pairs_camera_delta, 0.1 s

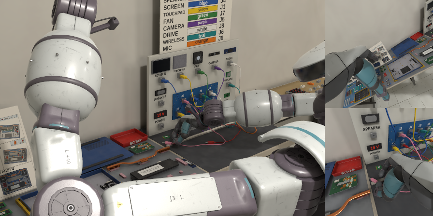R 48 138 1959, -58 78 25, -7 -35 93, 9, tips 24 37 133, 26 79 135, 9 54 93. L -247 -40 1167, -1 93 38, 63 30 -72, 119, tips 21 14 152, 30 -130 154, 6 -130 154. Base. Camera 887, 1 -93 -38

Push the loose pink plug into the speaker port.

R: position x=-6 y=+3 z=+0 rotation rx=+0.0 ry=-1.9 rz=-0.8 grip=-1 thumb thumb_x=+0 thumb_y=+0 thumb_z=+0 index index_x=+0 index_y=+0 index_z=+0 middle middle_x=+0 middle_y=-1 middle_z=+0 | L: position x=+0 y=+0 z=+0 | base forward=+0 left=+0 turn_left=+0.0
